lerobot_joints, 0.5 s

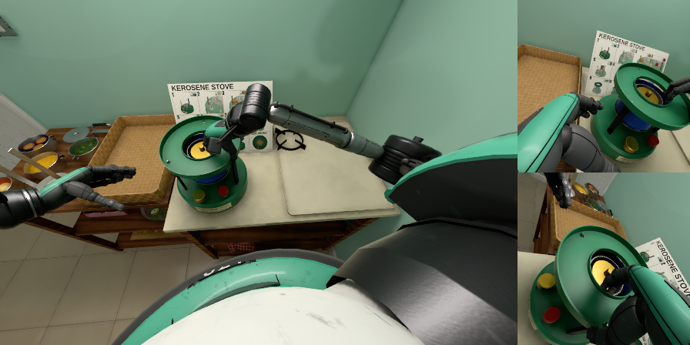R joints 43 40 -52 123 43 -76 27, 422 -42 241, 2 0 -100, 80 60 1, 57, tips 15 12 124, 23 85 125, 6 84 125, -10 43 56, -22 42 51. L joints -5 28 17 115 79 -78 19, 401 218 242, -15 -79 -59, -99 11 10, 96, tips 15 12 123, 21 -106 124, 4 -106 125, -13 -107 122, -28 -104 102. Torso joints 380. Base. Head -20 54. Camera 77 -25 627, 54 -20 -82, -34 -94 1
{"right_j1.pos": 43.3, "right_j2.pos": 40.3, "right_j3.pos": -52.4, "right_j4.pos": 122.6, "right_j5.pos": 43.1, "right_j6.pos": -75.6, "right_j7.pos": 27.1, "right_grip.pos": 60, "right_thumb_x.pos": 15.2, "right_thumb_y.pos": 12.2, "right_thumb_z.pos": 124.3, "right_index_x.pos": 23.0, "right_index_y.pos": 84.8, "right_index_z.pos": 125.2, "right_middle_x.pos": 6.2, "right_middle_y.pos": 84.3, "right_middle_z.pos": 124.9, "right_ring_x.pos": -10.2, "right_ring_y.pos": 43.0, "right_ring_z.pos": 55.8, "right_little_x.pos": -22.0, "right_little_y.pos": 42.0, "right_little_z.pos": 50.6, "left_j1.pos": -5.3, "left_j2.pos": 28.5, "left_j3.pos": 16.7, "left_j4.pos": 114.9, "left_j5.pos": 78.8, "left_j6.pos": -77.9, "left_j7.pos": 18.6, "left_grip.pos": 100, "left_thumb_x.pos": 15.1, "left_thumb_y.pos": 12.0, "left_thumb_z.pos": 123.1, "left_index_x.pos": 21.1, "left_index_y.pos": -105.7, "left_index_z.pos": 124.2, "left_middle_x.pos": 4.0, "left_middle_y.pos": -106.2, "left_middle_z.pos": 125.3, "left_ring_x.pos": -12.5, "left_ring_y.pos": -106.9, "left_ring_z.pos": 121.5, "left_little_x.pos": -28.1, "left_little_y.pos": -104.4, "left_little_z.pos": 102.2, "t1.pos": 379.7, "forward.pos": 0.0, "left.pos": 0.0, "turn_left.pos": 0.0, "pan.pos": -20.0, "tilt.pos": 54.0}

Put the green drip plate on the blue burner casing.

{"right_j1.pos": 42.8, "right_j2.pos": 40.3, "right_j3.pos": -52.7, "right_j4.pos": 122.4, "right_j5.pos": 42.3, "right_j6.pos": -75.5, "right_j7.pos": 27.8, "right_grip.pos": 46, "right_thumb_x.pos": 15.4, "right_thumb_y.pos": 17.2, "right_thumb_z.pos": 123.8, "right_index_x.pos": 22.9, "right_index_y.pos": 82.3, "right_index_z.pos": 125.2, "right_middle_x.pos": 6.3, "right_middle_y.pos": 81.9, "right_middle_z.pos": 124.5, "right_ring_x.pos": -10.3, "right_ring_y.pos": 43.3, "right_ring_z.pos": 55.7, "right_little_x.pos": -21.5, "right_little_y.pos": 41.5, "right_little_z.pos": 50.7, "left_j1.pos": -5.3, "left_j2.pos": 28.5, "left_j3.pos": 16.7, "left_j4.pos": 114.9, "left_j5.pos": 78.8, "left_j6.pos": -77.9, "left_j7.pos": 18.6, "left_grip.pos": 100, "left_thumb_x.pos": 15.0, "left_thumb_y.pos": 12.0, "left_thumb_z.pos": 123.1, "left_index_x.pos": 21.1, "left_index_y.pos": -105.6, "left_index_z.pos": 124.2, "left_middle_x.pos": 4.0, "left_middle_y.pos": -106.2, "left_middle_z.pos": 125.3, "left_ring_x.pos": -12.6, "left_ring_y.pos": -106.9, "left_ring_z.pos": 121.5, "left_little_x.pos": -28.1, "left_little_y.pos": -104.4, "left_little_z.pos": 102.2, "t1.pos": 379.7, "forward.pos": 0.0, "left.pos": 0.0, "turn_left.pos": 0.0, "pan.pos": -20.0, "tilt.pos": 54.0}
